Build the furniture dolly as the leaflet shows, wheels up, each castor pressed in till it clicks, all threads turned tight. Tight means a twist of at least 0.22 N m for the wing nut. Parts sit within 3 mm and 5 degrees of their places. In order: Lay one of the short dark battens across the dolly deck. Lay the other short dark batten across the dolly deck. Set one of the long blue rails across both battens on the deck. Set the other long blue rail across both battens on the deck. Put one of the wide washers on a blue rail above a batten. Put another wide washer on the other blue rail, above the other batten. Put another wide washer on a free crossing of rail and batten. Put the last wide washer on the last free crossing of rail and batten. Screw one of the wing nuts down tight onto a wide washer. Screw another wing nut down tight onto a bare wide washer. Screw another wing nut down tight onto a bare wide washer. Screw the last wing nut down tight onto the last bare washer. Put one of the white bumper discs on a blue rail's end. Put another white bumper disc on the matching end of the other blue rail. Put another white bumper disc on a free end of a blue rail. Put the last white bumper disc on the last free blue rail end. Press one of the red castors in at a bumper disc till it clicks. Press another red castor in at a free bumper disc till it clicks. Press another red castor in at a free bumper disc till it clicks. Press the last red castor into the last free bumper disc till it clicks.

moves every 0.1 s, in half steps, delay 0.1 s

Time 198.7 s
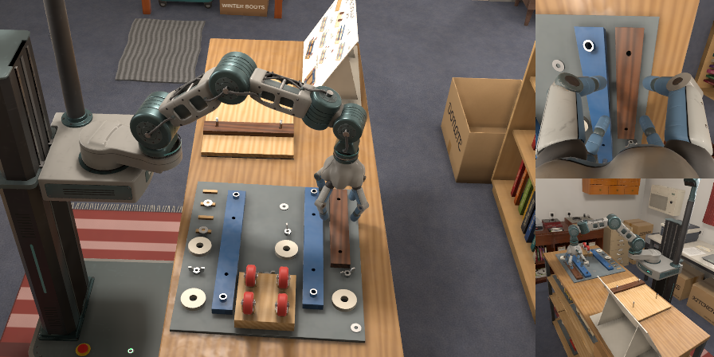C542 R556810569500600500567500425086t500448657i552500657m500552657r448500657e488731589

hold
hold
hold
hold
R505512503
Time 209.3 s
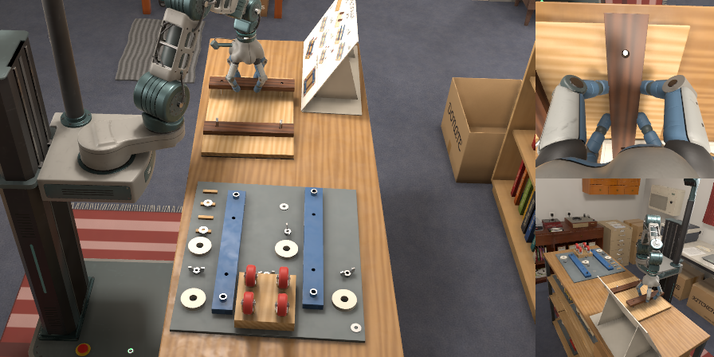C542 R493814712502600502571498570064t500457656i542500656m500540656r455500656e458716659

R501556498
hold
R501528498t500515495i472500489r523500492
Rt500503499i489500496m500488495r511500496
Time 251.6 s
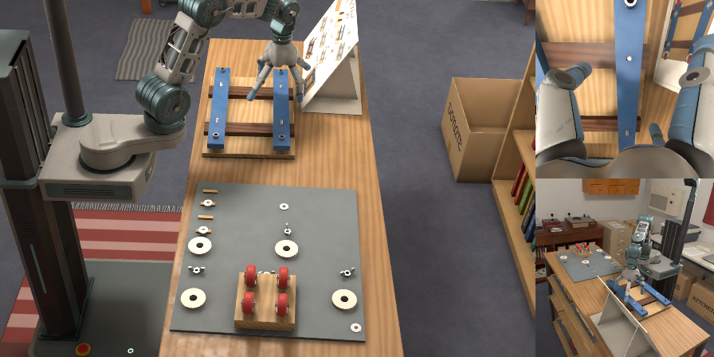C542 R517804688500600498571499430138t500422657i624500638m500579657r376500638e465714647

R474500377500492500500t500512500m500488500
R477502372502492501500t500512500m500488500
R484502369501492503500t500512500m500488500
R490502368499492502500t500512500m500488500
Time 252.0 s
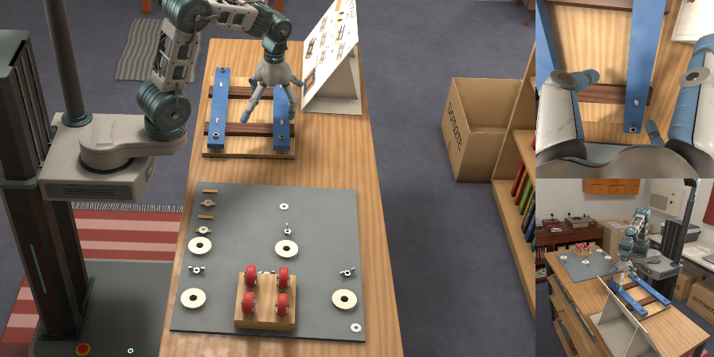C542 R513804661500600500576500435108t500437657i624500638m500565658r376500638e456709629

R492502367499494502500t500512500m500488500
R496502369499494502500t500512500m500488500
R503502369500492500500t500512494m500488500
R508504368498492499500t500512484m500488492
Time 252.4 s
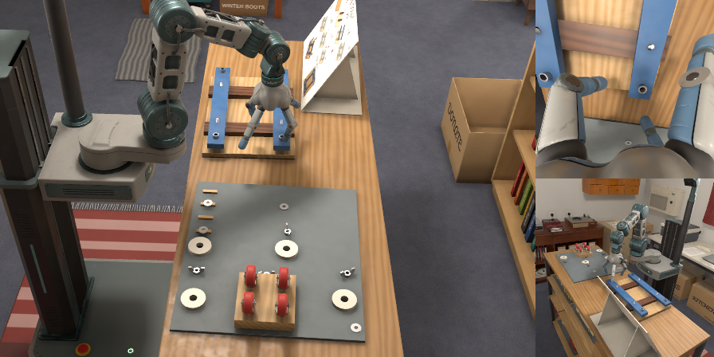C542 R512804633500600500580500439079t500453656i624500638m500551658r376500638e451707614

R513506368497494501500t500512475m500488482
R516512370499494502500t500512477m500486471
R521520374500492500500t500511486m500488477
R524530377500492500500t500503495m500489486e528510445
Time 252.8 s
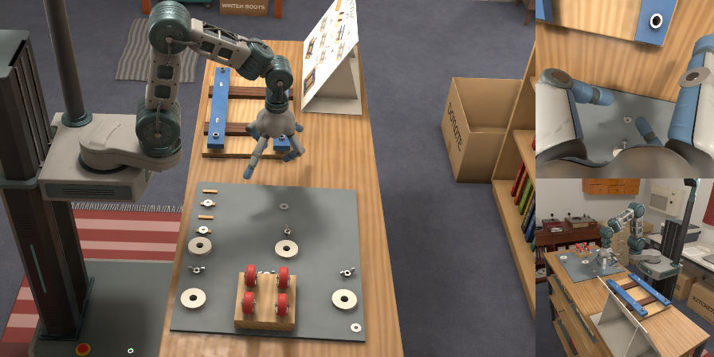C542 R515806605499600500583501444045t500469629i624500638m500533633r376500638e452708603

R528540390498494499500t500504498m500497495
R524540411498496499500m500496498
R518530443498498499500t500502499i499500501m500498498r501500501
R509518470i499500500m500499500r501500500
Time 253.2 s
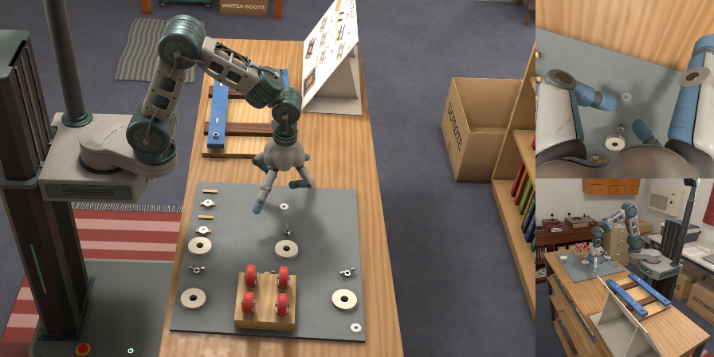C542 R520813586499600500585501447036t500473627i624500638m500528627r376500638e460711594

R505508489t500501499i499500501m500498499r501500501
Rt500500501i501500499m500500501r500500499
Rt500501499i499500501m500498499r501500501
Rt500503499i495500504m500496498r505500504
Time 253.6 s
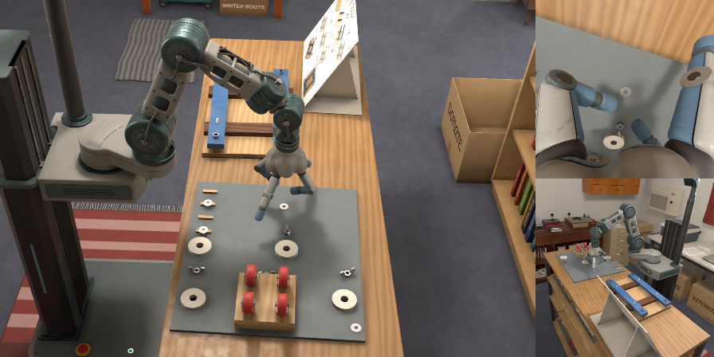C542 R521814584500600499585500447035t500473627i624500638m500527627r376500638e461711594

Rt500501500i500500499m500499500r500500499
Rt500500501i502500498r498500498
hold
Rm500501501
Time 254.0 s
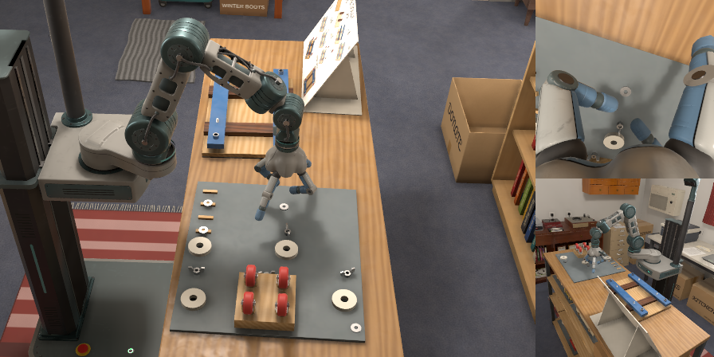C542 R521814585500600499585500447033t500474628i624500638m500526627r376500638e461711594

R500510500t500499500
R502524501
R502544501
R502562501
R502564501501498498500
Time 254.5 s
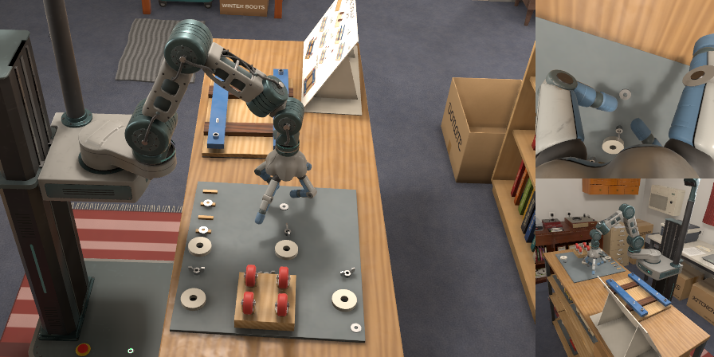C542 R521820585499600499585500447034t500473627i624500638m500526627r376500638e466713593

R500552500
R498538499500500500500
R500530500
R500524500
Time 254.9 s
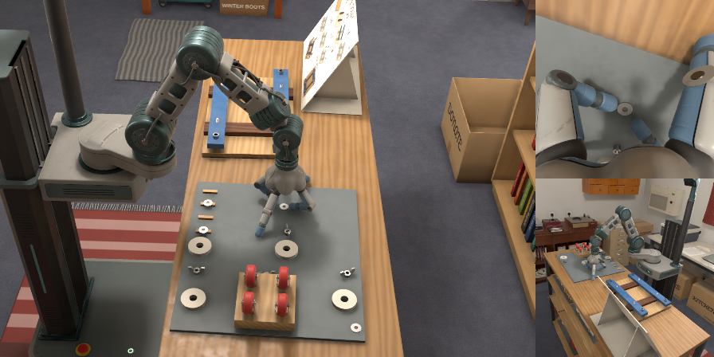C542 R521830585499600499585500447034t500473627i624500638m500526627r373500635e471716593

Ri499500501r502500503
Ri498500502r506500506
Rr505500505
Rt500500501m500501501r507500507
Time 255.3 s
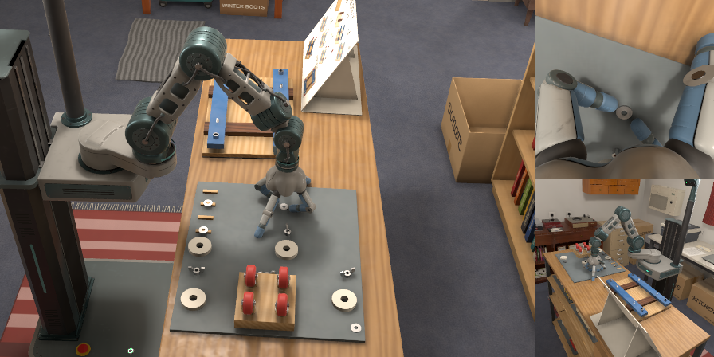C542 R521831585499600498585500447033t500474627i626500636m500526627r370500632e471716593

Rt500504501m500496501r506500506
Ri498500502
Rt500504501m500496501
Rt500505501m500495501
Rm500495500r505500505
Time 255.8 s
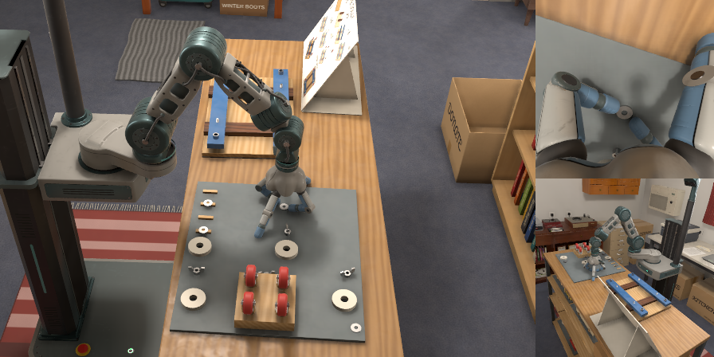C542 R521831585499600498585500447024t500479627i626500636m500522627r371500633e471716593

Rt500505500m500495500
Rt500505500m500495500
Rt500505501m500496501
Rt500500499i497500503m500499500r506500506
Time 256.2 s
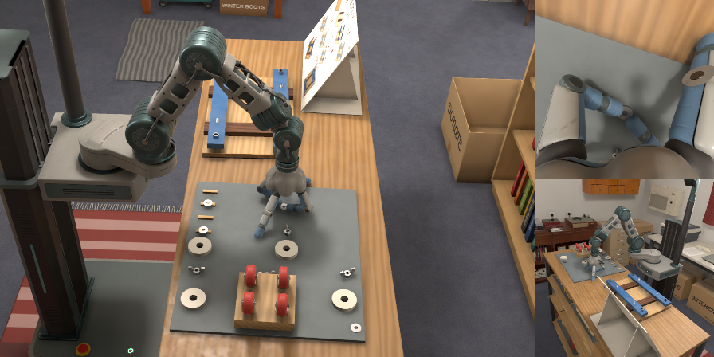C542 R521831585499600498585500447014t500484627i626500636m500517627r371500633e471716593

Rt500501498i494500506m500497497r507500507
hold
Rt500501499i493500506r507500507
Ri493500507r506500506
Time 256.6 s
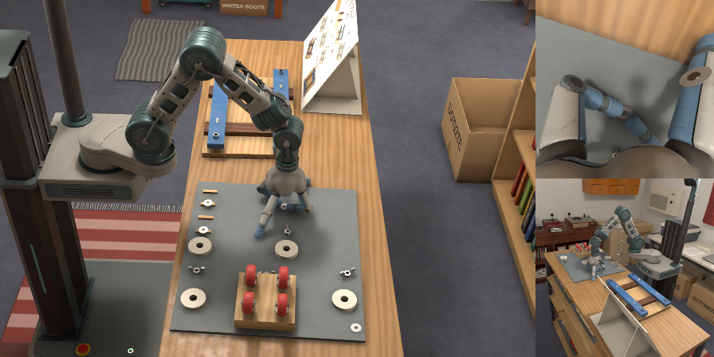C542 R521831585499600498585500448014t500484627i625500637m500516627r370500632e471716593

hold
hold
R498496499
R499476502
R500446519t500502499i492500506m500497498r506500506
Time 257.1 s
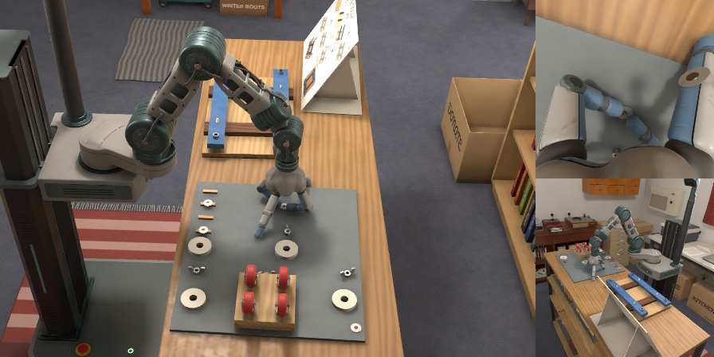C542 R521830585499600499585500447014t500484627i621500641m500516626r373500635e469715593

R499418542i492500506r506500506
R499412573i493500505r507500506
R499424599500498500500i493500505r507500506
R499452620i493500505r507500505
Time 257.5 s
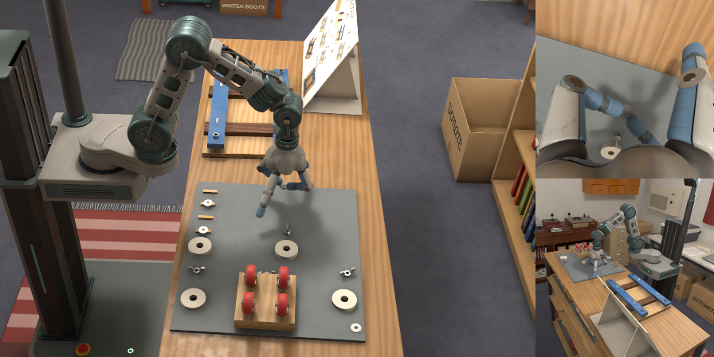C542 R521813596500600500585500448014t500484627i613500647m500516627r381500642e459710601

R499480635499498502500i493500505r507500505
R499494639i493500504r507500505
R499494639500498500500i497500502r507500505
R497488638500496500500r507500505e508502555
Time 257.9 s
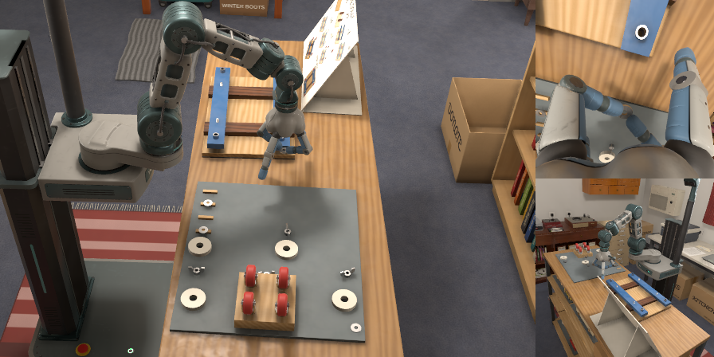C542 R521808624500600499586500449014t500484627i604500653m500516627r389500648e459709614

R498484637i499500501r507500504
R498480629i500500499r505500503
R498478618502498501500i502500499
R498482589r504500502
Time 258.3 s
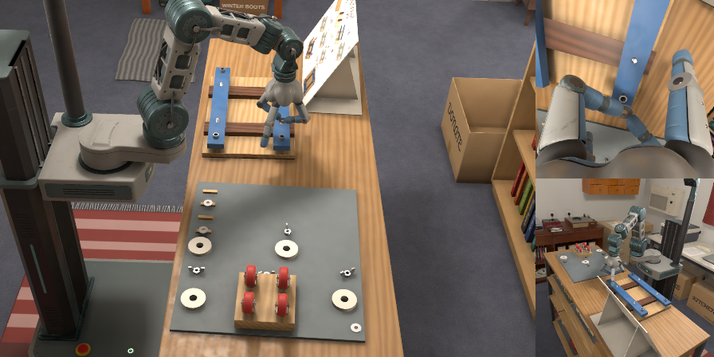C542 R520803653500600498587499450014t500484627i604500653m500516627r396500653e461710627

R501490555i499500501r503500501
R501496524i501500499
Ri503500498r503500501
hold
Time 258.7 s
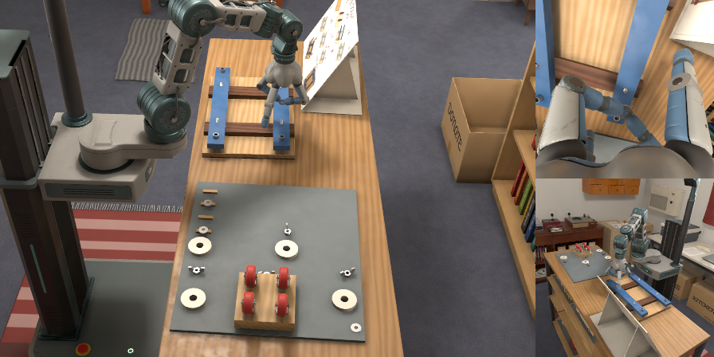C542 R520801664499600499587500451014t500484627i605500652m500516627r400500654e462711631

Ri499500500r503500501
hold
hold
Rt500502498i496500502
R500502500i494500503
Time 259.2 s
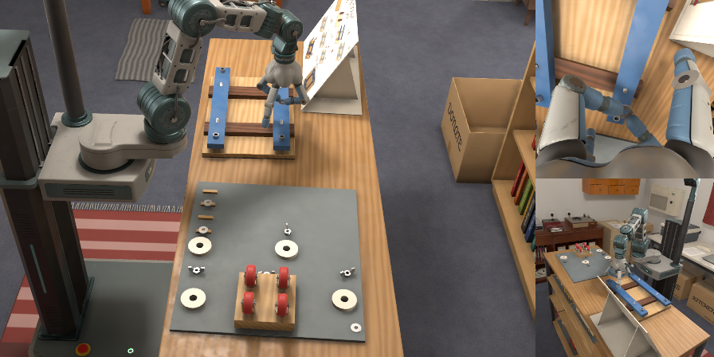C542 R520801663499600499587500451014t500484627i605500652m500516627r403500656e462711631

hold
Ri495500502
hold
R500504500
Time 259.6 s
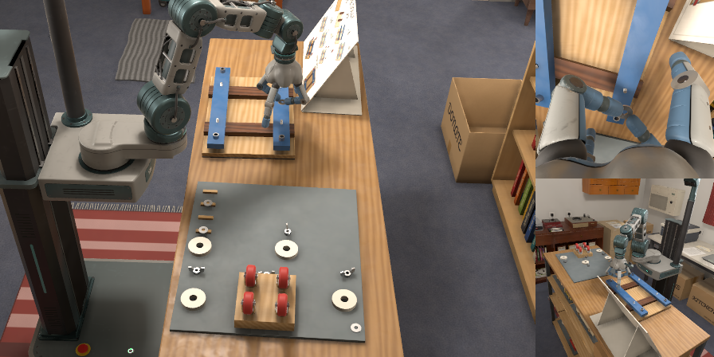C542 R520801663499600499587500451014t500484627i598500655m500516627r403500656e462711631

R500516500
R500534500498500499500
R501554498
R500566500
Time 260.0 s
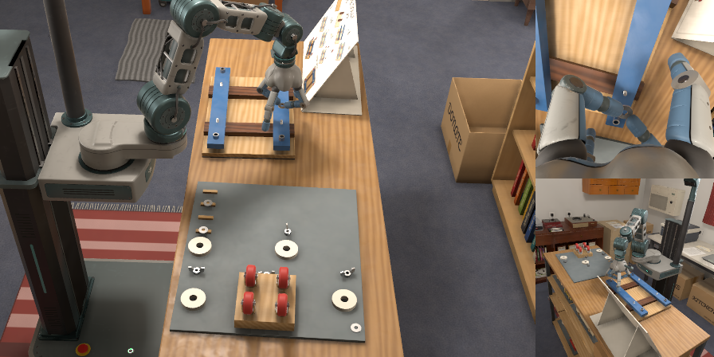C542 R520807663500600498587500451014t500484627i598500655m500516627r403500656e464712632

R500560500
R500544500
R501524498
hold
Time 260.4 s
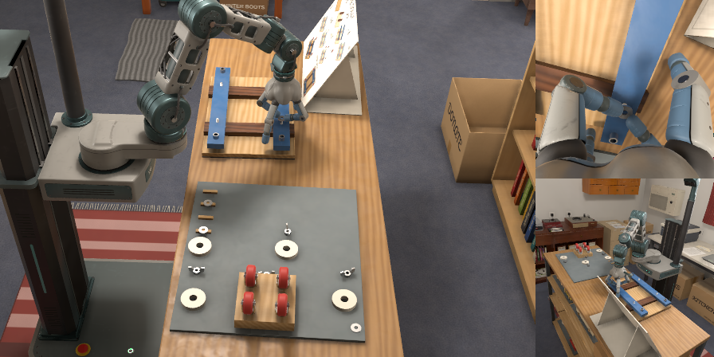C542 R520817663500600498587499451014t500484627i598500655m500516627r403500656e468714634

R501504498
R502502501
R501502503
hold
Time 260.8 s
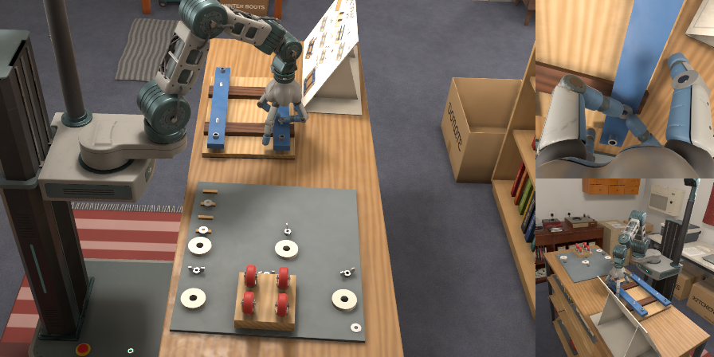C542 R520817663500600498587499451014t500484627i598500655m500516627r403500656e468714634

R497504501
hold
R498502499
R499502497
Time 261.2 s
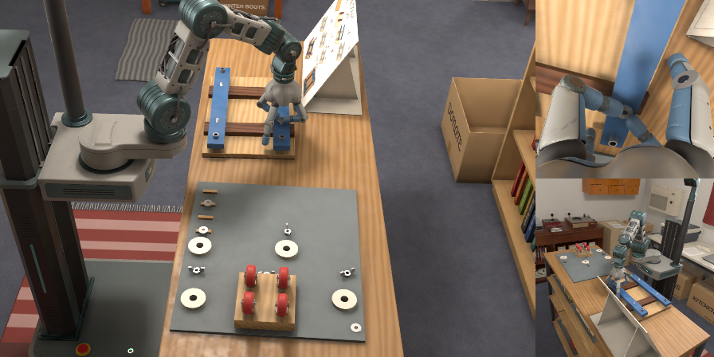C542 R520817663500600498587499451014t500484627i598500655m500516627r403500656e468714634

hold
R501504498
hold
R502502501
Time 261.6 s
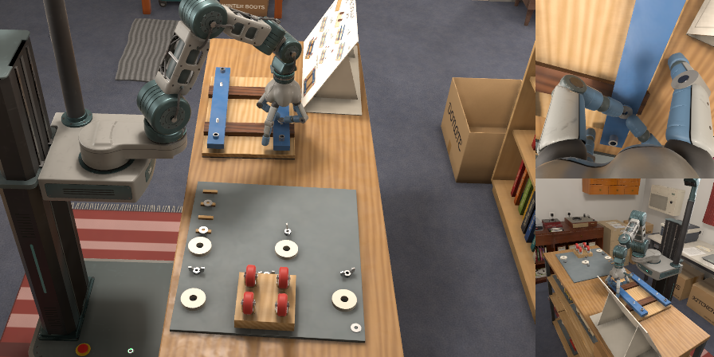C542 R520817663500600498587499451014t500484627i598500655m500516627r403500656e468714634

R501502503
hold
R497504501
hold
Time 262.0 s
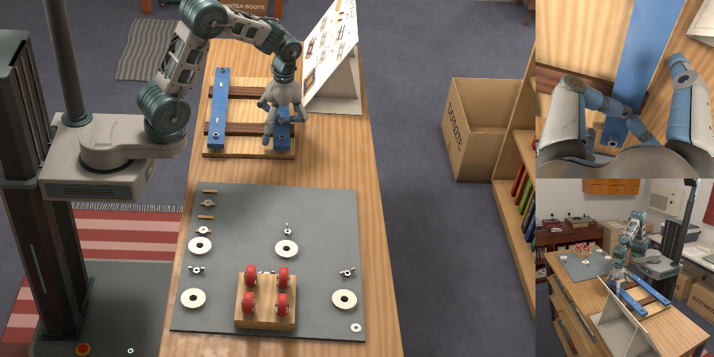C542 R520817663500600498587499451014t500484627i598500655m500516627r403500656e468714634

R498504499
hold
R501504498
hold
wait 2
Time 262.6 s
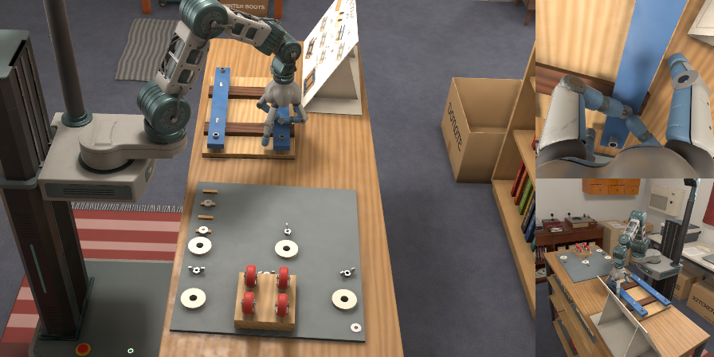C542 R520818663500600498587499451014t500484627i598500655m500516627r403500656e468714634

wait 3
R500508500t500501500m500498499
R500512500t500499500m500499500
R500512500t500498500m500502500
R500508500t500496500m500505500
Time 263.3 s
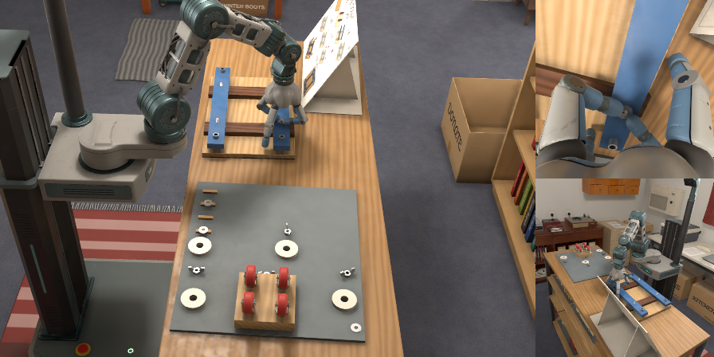C542 R520819663500600498587499451014t500483627i598500655m500516627r403500656e469714635

Rt500494500i509500496m500507500r491500496
Ri514500492r486500492
Ri515500491r482500489
Rt500499501i514500490r483500488
